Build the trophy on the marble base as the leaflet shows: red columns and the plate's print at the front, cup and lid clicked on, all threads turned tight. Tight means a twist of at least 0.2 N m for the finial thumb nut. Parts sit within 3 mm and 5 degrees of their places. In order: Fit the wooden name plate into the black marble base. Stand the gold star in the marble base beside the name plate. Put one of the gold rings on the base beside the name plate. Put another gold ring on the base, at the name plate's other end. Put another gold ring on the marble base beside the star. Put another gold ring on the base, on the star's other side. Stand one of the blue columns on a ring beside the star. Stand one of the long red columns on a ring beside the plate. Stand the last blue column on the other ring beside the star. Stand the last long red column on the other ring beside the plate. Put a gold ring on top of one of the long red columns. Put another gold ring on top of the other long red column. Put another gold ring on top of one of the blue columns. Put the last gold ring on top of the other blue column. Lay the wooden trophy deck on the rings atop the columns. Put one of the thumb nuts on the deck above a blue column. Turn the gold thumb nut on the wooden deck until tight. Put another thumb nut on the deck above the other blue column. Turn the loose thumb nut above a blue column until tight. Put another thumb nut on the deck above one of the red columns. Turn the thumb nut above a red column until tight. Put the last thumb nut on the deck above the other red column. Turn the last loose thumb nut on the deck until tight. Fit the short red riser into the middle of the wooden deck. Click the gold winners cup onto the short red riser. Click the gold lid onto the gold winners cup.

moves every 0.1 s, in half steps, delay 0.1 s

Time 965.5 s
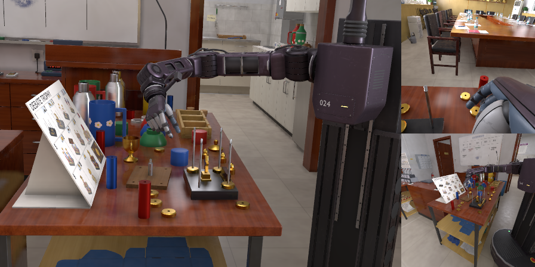C513 R481578578554583485473500404033t513508605i513570605m505537562r492534556l482533550e504536658

R455566436506508519500
R466582450506508521500
R482596471506510521500
R496598489506508519500
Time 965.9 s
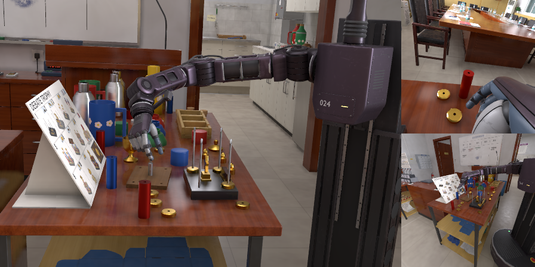C513 R471591564543589486467500405033t513508605i513571605m505537562r492534556l482533550e501542642

R502564500
R502524502
R502504502500502502500
hold
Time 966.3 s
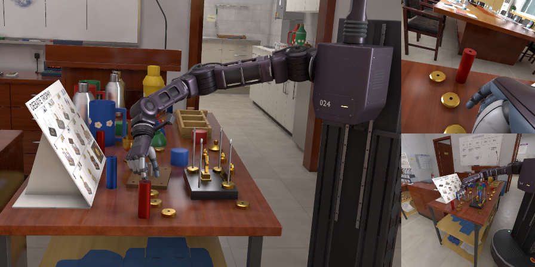C513 R470605563535593487464500407033t513508605i513571605m505537562r492534556l482533550e502547640

hold
R502498500
R502512500
R502536500e504516489
